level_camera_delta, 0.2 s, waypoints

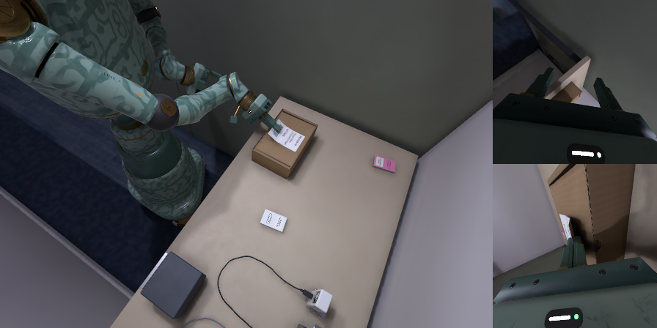R 108 672 521, 74 47 -48, -40 88 25, 0. L -101 687 723, 81 57 12, 48 -77 42, 77. Base. Camera 765, 0 87 49, 100 -1 0

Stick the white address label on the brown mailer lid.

R500499500500498501499 L500500500500501501500 B499500500
